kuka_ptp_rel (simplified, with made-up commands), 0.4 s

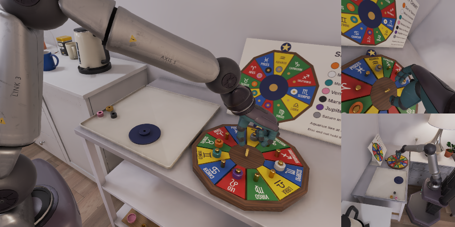R joints 8 29 -24 91 6 26 9, 581 -264 87, 0 -1 -100, 78 -63 1, 43, tips 15 18 125, 24 75 125, 6 75 126, -10 40 66, -21 40 58. Torso joints 470. Base. Camera 133 -420 462, 56 62 -55, 73 -69 -3

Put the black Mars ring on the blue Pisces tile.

PTP_REL {A1 -15.66, A2 -9.31, A3 -4.22, A4 12.77, A5 -8.70, A6 -3.12, A7 8.40}
SET_little({little_x 0.5, little_y -0.6, little_z 1.1})
